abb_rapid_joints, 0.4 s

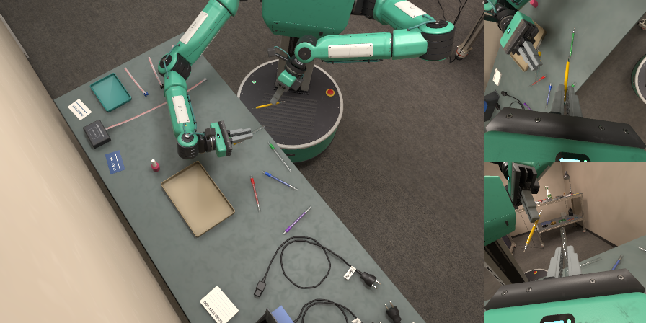R joints 62 32 -50 68 -38 94 -79, 634 -129 152, -44 89 -13, 89 45 -1, 10. L joints 120 22 -104 117 -96 56 -9, 517 -58 202, 42 -36 -83, -82 25 -52, 6. Torso joints 533. Camera 1372 -21 1472, -43 -8 -90, -17 99 0
T_ROB_R: MoveAbsJ [62.0,32.0,-50.5,68.0,-38.3,93.5,-78.8], vmax, fine, tool0;
T_ROB_R: g_MoveTo 9.9;
T_ROB_L: MoveAbsJ [120.3,21.5,-104.3,117.1,-95.5,55.7,-8.8], vmax, fine, tool0;
T_ROB_L: g_MoveTo 5.6;
Set_torso [532.7];

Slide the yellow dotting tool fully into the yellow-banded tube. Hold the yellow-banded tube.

T_ROB_R: MoveAbsJ [62.0,32.0,-50.5,67.9,-38.3,93.6,-79.0], vmax, fine, tool0;
T_ROB_R: g_MoveTo 7.6;
T_ROB_L: MoveAbsJ [126.9,22.9,-108.0,119.6,-104.3,62.8,-1.8], vmax, fine, tool0;
T_ROB_L: g_MoveTo 0.0;
